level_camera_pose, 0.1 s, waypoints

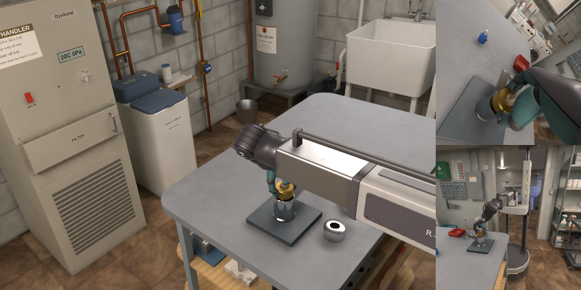R 127 680 846, 3 100 -5, 81 0 59, 44, tips 15 18 121, 24 77 123, 7 77 123, -9 30 76, -18 32 67. Camera 1678, -5 53 85, 100 9 0
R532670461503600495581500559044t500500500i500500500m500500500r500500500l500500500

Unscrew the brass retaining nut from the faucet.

R532670461504600495581500559029t502517497i499489499m499489498r500499496l502500496
